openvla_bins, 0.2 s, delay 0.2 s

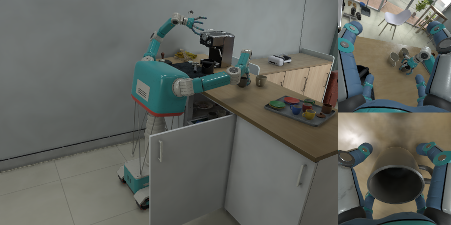R 544 -227 2205, -3 90 43, 56 37 -74, 88, tips 0 -51 124, 50 0 123, 0 50 123, -50 0 124. L 257 -666 2286, 96 24 13, 27 -75 -60, 120, tips 0 67 123, 66 0 123, 0 -66 123, -67 0 123. Base. Camera 1618, 3 -90 -43

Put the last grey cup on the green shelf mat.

128 128 128 128 128 128 150 128 129 128 125 128 128 128 125 128 131 128 128 128 128 128 128 128 128 242 128 128 128 128 128 128 128 128 128 128 128 128 128 128 128
